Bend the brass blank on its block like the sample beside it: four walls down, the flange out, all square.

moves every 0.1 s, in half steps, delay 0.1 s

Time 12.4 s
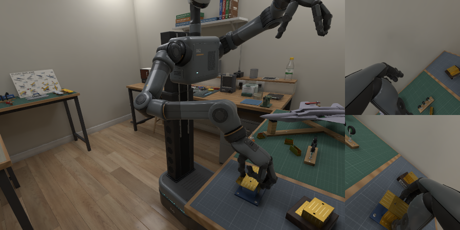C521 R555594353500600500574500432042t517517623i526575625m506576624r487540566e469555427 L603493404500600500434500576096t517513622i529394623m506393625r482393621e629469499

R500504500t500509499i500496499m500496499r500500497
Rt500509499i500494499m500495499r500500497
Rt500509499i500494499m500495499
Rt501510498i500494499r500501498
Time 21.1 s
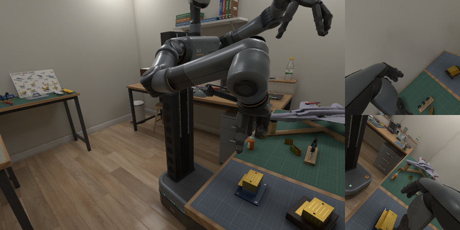C521 R548562356500600500567500574093t516492623i529602625m506602624r487540567e483527405 L603493405500600500434500576096t517513622i529394623m506393625r482393621e629469499

done
